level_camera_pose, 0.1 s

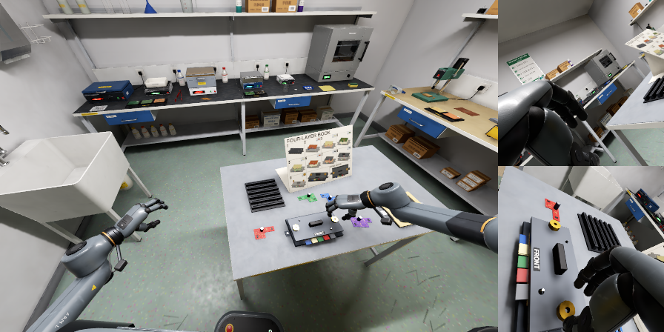R 387 664 365, -1 100 1, -92 -1 40, 39, tips 17 19 124, 26 74 124, 6 74 125, -13 40 66. L -343 580 323, 30 77 57, -35 64 -68, 46, tips 17 -15 123, 26 -78 125, 6 -78 125, -13 -40 67. Base. Head 3 45. Camera 751, 0 70 71, 100 0 0
R597666341499600501408499540039t500500500i500500500m500500500r500500500 L414645331530577557465564432046t500500500i500500500m500500500r500500500 B500500500 E500500

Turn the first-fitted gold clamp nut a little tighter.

R597667341500600500408500539039 Lr500499500 E499500
